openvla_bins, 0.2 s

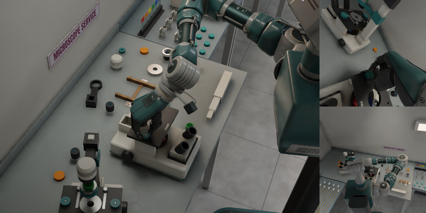R -42 76 1335, -6 67 74, -93 23 -29, 8, tips 13 29 125, 21 61 126, 6 45 69, -10 42 62, -22 41 56. Base. Camera 1186, 5 -68 -73

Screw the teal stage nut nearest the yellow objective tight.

128 128 128 128 128 128 0 127 121 130 126 136 130 128 128 128 128 128 128 128 128 128 128 128 128
